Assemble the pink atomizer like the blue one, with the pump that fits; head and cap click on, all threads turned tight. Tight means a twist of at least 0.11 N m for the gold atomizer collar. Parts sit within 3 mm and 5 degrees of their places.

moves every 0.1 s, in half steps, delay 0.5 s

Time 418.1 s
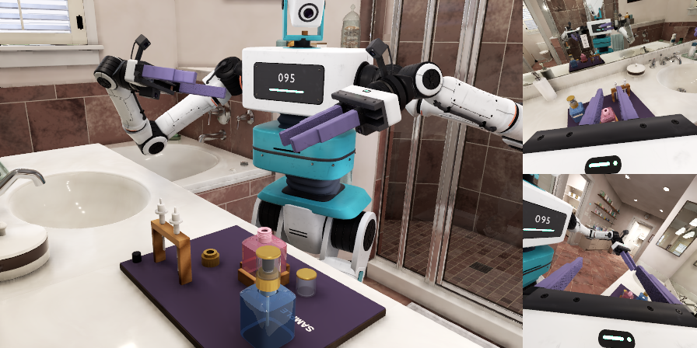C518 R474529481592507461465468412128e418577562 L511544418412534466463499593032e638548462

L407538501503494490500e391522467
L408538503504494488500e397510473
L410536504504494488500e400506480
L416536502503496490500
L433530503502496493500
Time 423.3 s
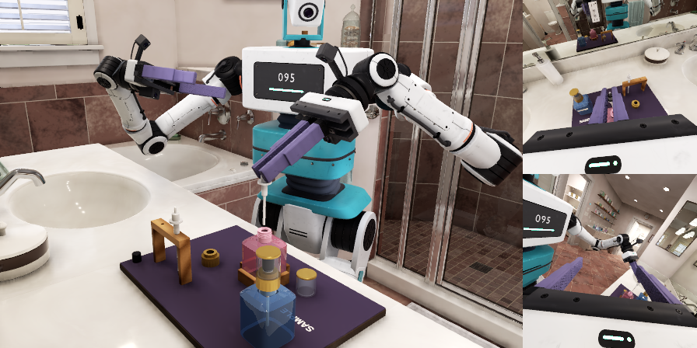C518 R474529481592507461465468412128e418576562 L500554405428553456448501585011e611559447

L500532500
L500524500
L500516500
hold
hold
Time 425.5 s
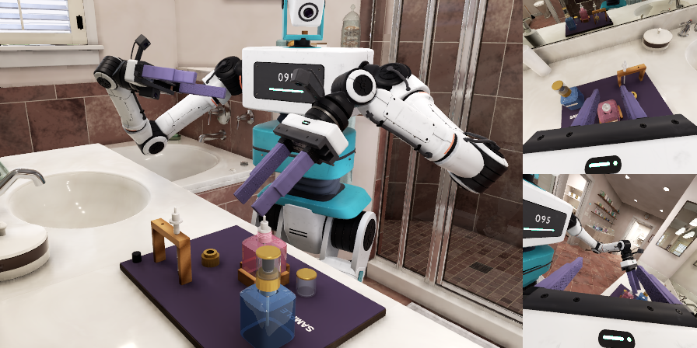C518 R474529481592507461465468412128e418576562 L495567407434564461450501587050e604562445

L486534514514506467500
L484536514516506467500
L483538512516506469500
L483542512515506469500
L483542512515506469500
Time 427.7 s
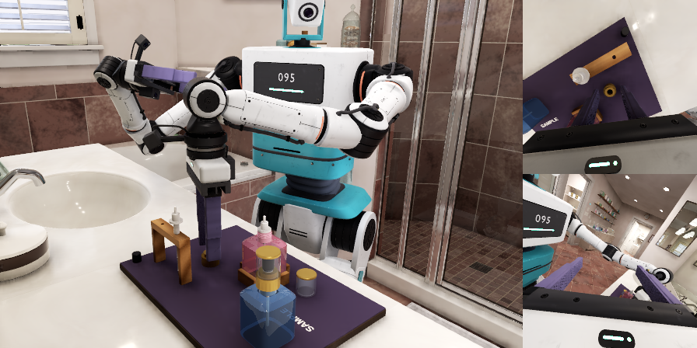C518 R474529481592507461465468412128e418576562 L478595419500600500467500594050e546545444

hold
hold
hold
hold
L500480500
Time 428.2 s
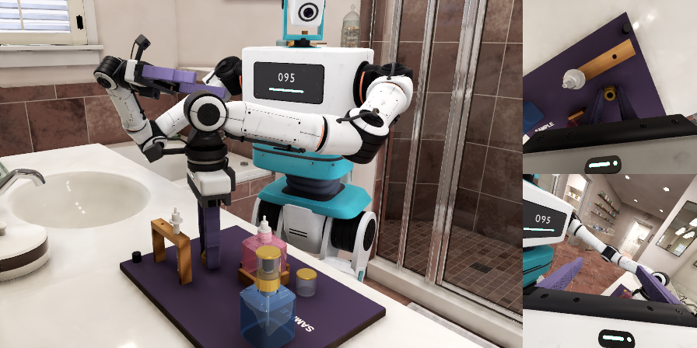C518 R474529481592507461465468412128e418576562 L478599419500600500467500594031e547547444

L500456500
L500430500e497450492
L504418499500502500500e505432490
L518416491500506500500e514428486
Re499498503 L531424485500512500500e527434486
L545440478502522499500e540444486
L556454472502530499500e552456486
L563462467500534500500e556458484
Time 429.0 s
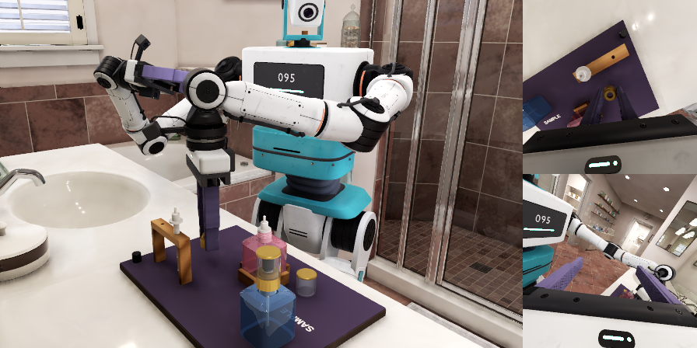C518 R474529481592507461465468412128e418576562 L478588419500600500467500594031e547542444

L565466467500532500500e557464488
L556472474502528499500e544472493
L543480478502524499500e533478497
L527492486500518500500e525488498
L516504492500510500500
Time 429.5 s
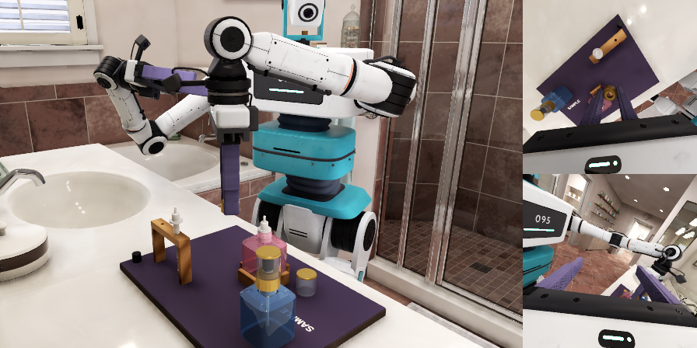C518 R474529481592507461465468412128e418576562 L490571413500600500486500599031e556525440

L507504495499504498500
L501502497
hold
hold
hold
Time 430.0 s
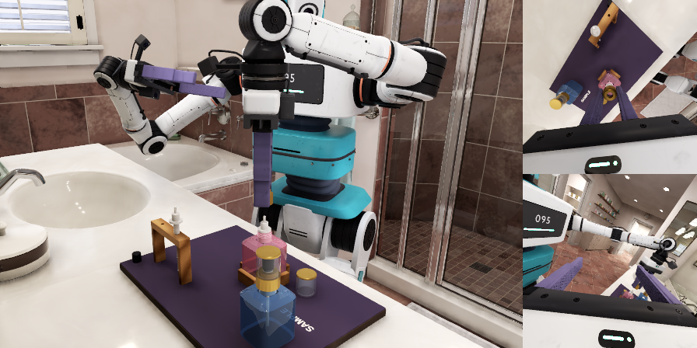C518 R474529481592507461465468412128e418576562 L502566407500600500509500600031e567518437

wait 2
L498520501
L498542501
L499546498
L500540500
L500532500
L500524500
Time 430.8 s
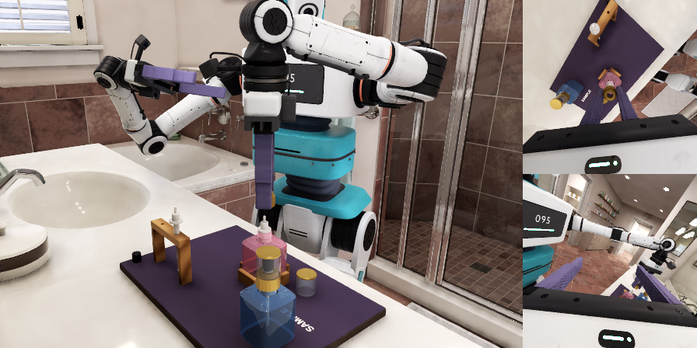C518 R474529481592507461465468412128e418576562 L502566406501600500509500600031e567518437

L500512500
hold
hold
L500502500500546500500
L500502500501592502500
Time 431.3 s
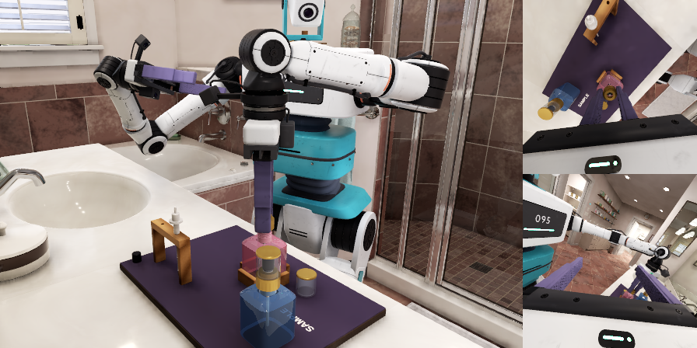C518 R474529481592507461465468412128e418576562 L502577406501600500510500600031e569524436

L500502500501606502500
L500502500500606500500
L500504500500608500500
L500504500500608500500
L499504498500608500500
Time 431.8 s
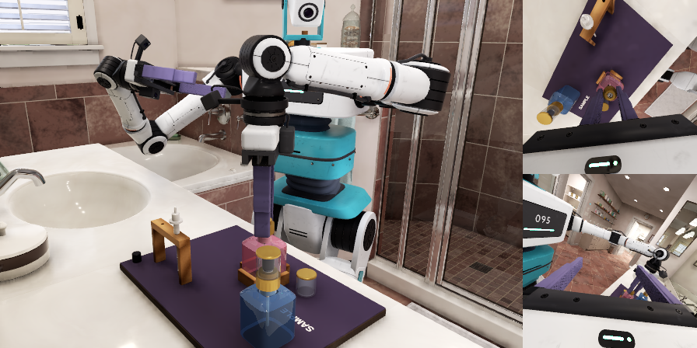C518 R474529481592507461465468412128e418576562 L502578406500600500523500597031e569524436

L499504498500608500500
L499504498500606500500
L499504498500606500500
L499504498501608502500
L499504498501600502510
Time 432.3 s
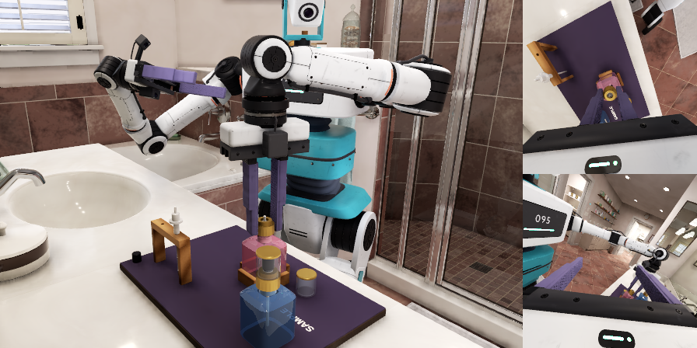C518 R474529482592507461465468412128e418576562 L502578407500600500591500541031e570525436

L499504498500562500500
L497504499500522500500
hold
hold
hold
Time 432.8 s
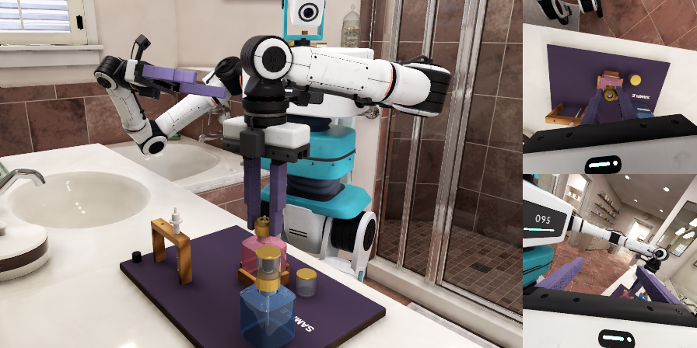C518 R474529482592507461465468412128e418576562 L502578407500600500583500444031e570525436

L501498502500492500500
L500498500500458500500
L500498500500420500500
L500500500500402500500
L500500500500400500500
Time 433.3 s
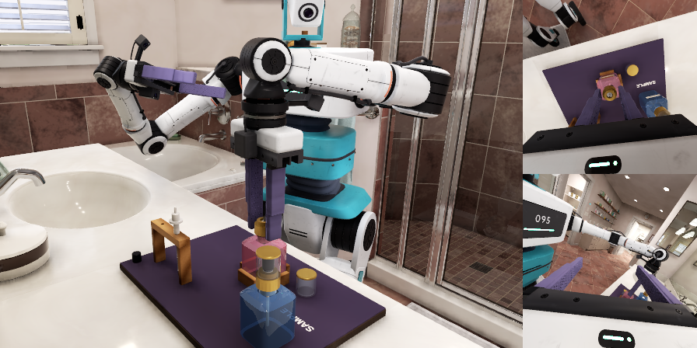C518 R474529481592507461465468412128e418576562 L502579406500600500555500417041e569525436

L500500500500400500500
L500500500500398500500
L500500500500398500500
L500500500500400500500
L500500500500400500500
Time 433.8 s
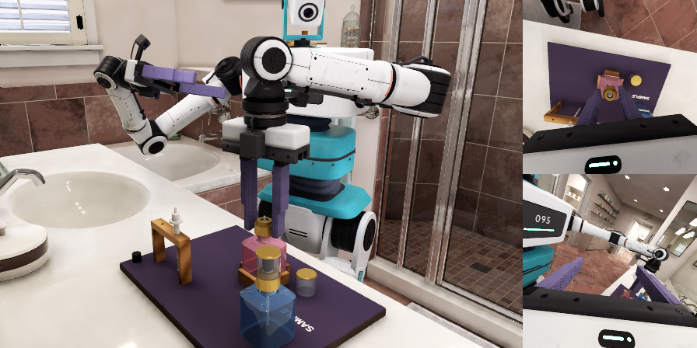C518 R474529481592507461465468412128e418576562 L502579406500600500589500454041e570525436

L500500500500400500500
L500500500500398500500e500490500
L500500500500398500500
L502500499500400500500
L500502500500400500500
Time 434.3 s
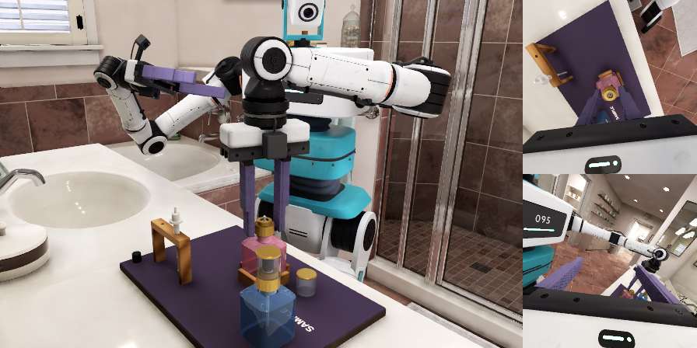C518 R474529481592507461465468412128e418576562 L502579406500600500588500547041e570525436

L500500500500400500500
L500500500500400500500
L500500500500398500500
L500500500500398500500
L500500500500400500500
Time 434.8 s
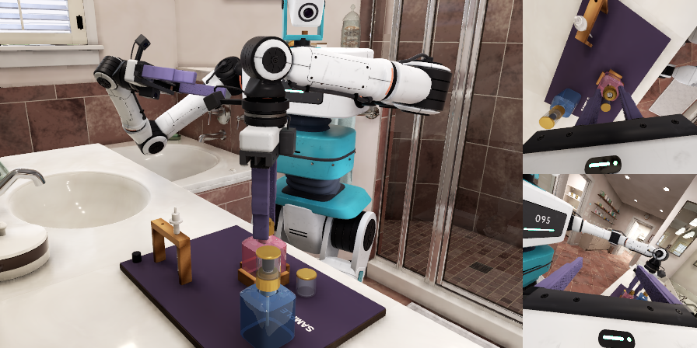C518 R474529481592507461465468412128e418576562 L502579406500600500512500599041e570524436

L500500500500400500500
L500500500500400500500
L500500500500400500500
L500500500500398500500
L500500500500398500500
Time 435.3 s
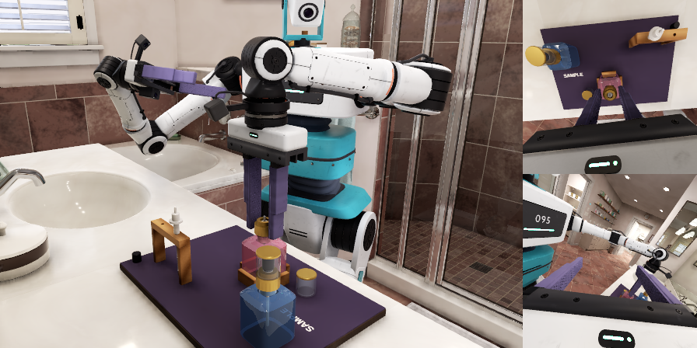C518 R474529481592507461465468412128e418576562 L502579406500600500426500567041e570524436

L500500500500400500500
L500500500500400500500
L500500500502400499500
L500500500502400499460
L498500501500398500500
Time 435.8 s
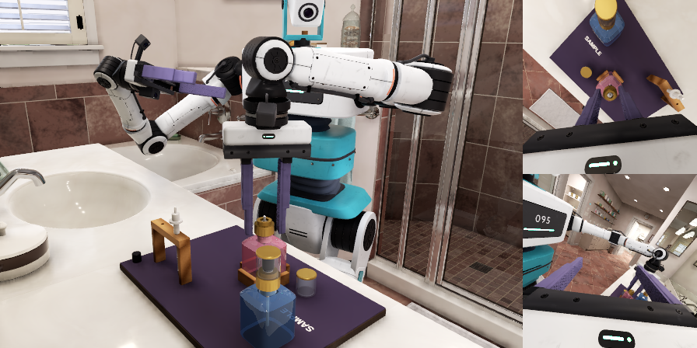C518 R474529481592507461465468412128e418576562 L502579406499600500403499477041e570524436

L498500501499406498500
L500500500500442500500
L500500500500480500500
hold
hold
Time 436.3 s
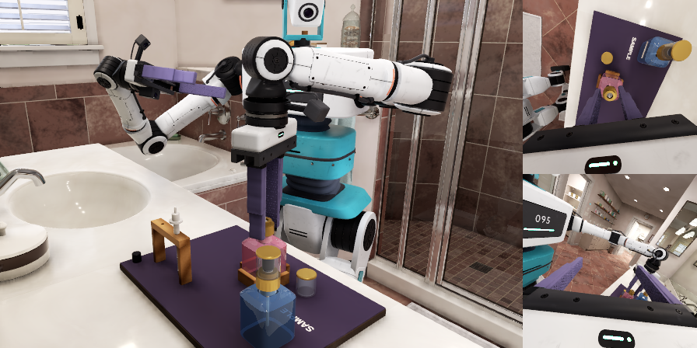C518 R474529481592507461465468412128e418576562 L502579406500600500462500407041e570524436

hold
hold
L500500500500546500500
L500500500500592500500
L500500500500606500500
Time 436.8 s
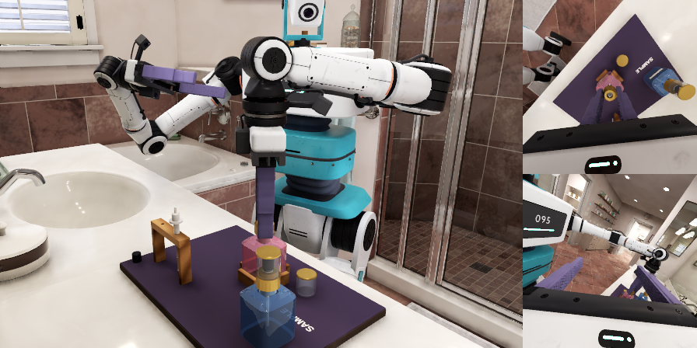C518 R474529481592507461465468412128e418576562 L502579406500600500507500400030e570524436

L500500500500606500500
L500500500500608500500
L500500500500608500500
L500500500500608500500
L500500500500608500500
L500500500500608500500
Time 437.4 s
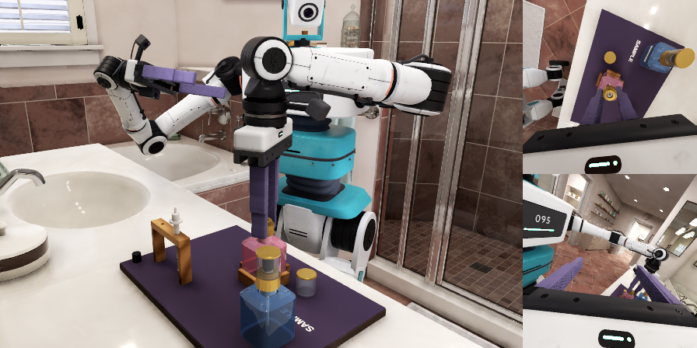C518 R474529481592507461465468412128e418576562 L502579406500600500454500411030e570524436

L500500500500608500500
L500500500500608500500
L500500500500608500500
L500500500500608500500
L500500500500608500500
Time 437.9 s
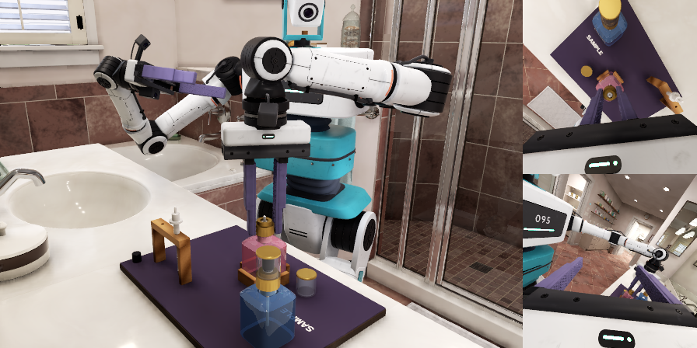C518 R474529481592507461465468412128e418576562 L502579406500600500400500493030e570525436

L500500500500608500500
L500500500500606500500
L500500500500606500500
L500500500500608500500
L500500500500608500500
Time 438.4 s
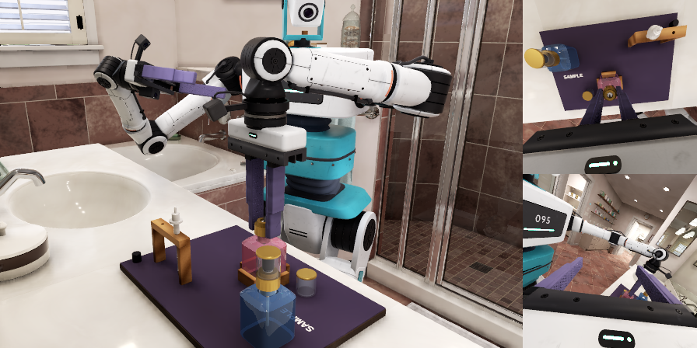C518 R474529481592507461465468412128e418576562 L502579406500600500442500582030e570525436

L500500500500608500500
L500500500500608500500
L500500500500608500500
L500500500500608500500
L500500500500608500500
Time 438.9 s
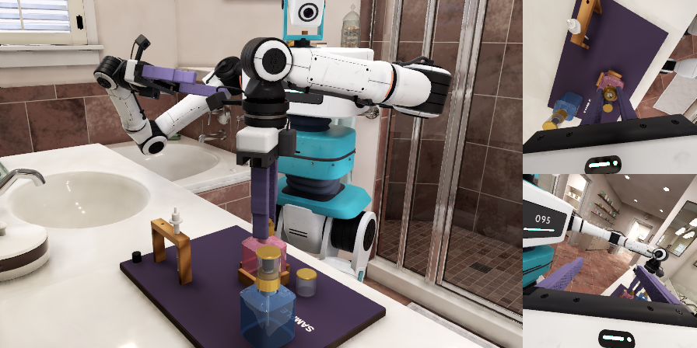C518 R474529481592507461465468412128e418576562 L502579406500600500530500595030e570525436

L500500500500608500500
L500500500500608500500
L500500500500608500500
L500500500500600500511
L500500500500562500500
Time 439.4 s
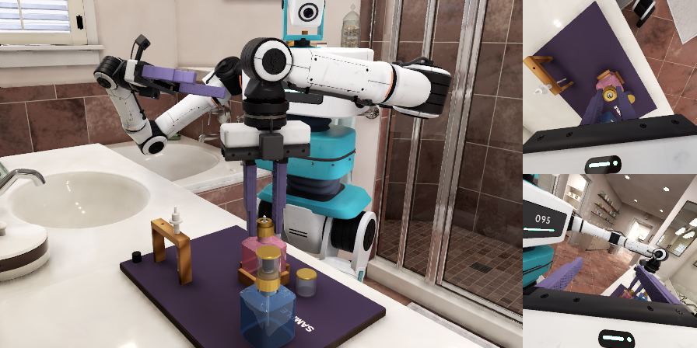C518 R474529481592507461465468412128e418576562 L502579406500600500599500514030e570525436

L500500500500522500500
hold
L500500500500492500500
L500500500500454500500
L500500500500414500500
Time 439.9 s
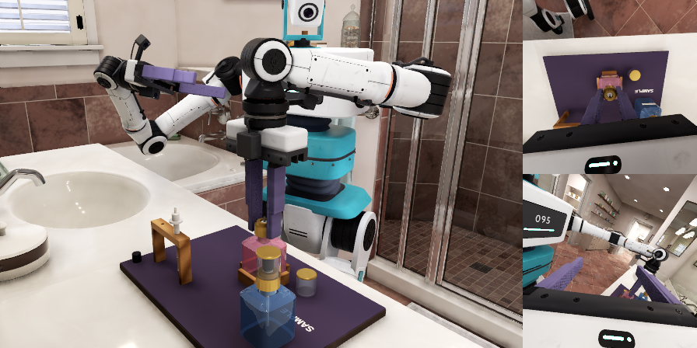C518 R474529481592507461465468412128e418576562 L502579406500600500565500424030e570526436

L500500500500396500500
L500500500500392500500
L500500500500392500500e503490501
L500500500500392500500
L500498500500392500500
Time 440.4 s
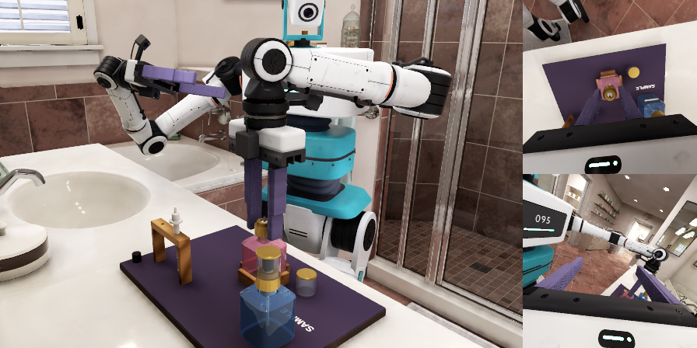C518 R474529481592507461465468412128e418576562 L502579406500600500562500422041e570526436

L500500500500392500500
L500502500500392500500
L500502500500392500500
L500500500500392500500
L500500500500392500500
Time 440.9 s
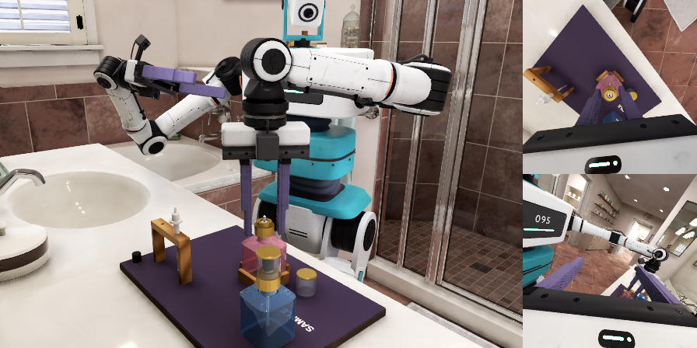C518 R474529481592507461465468412128e418576562 L502579406500600500600500509041e570524436

L500500500500392500500
L500500500500392500500
L500500500500394500500
L500500500498394501500
L500500500498392501500
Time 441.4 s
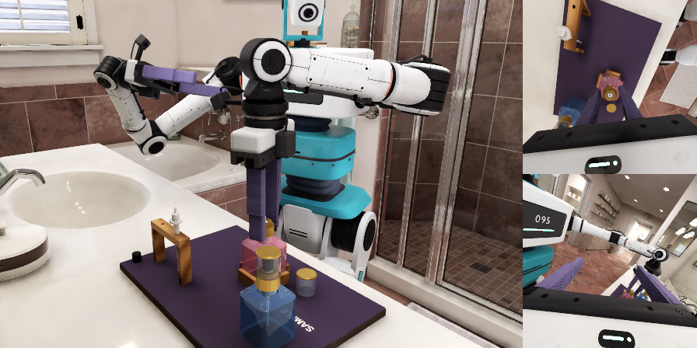C518 R474529481592507461465468412128e418576562 L502579406501600500534500594041e570524436

L500500500500392500500
L500500500500392500500
L500500500500392500500
L500500500500392500500
L500500500500392500500
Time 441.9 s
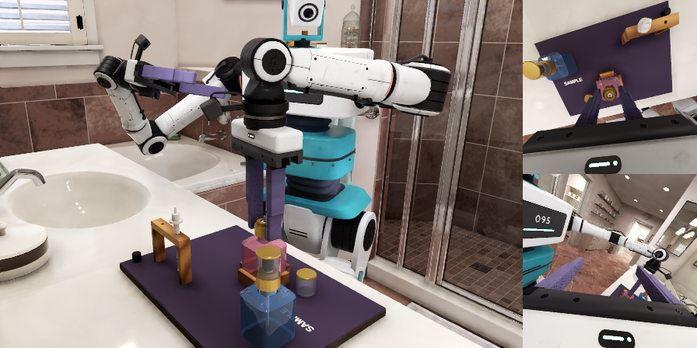C518 R474529481592507461465468412128e418576562 L502579406500600500446500584041e570524436

L500500500500392500500
L500500500500394500500
L500500500500394500500
L500500500500392500460
L500500500500392500500
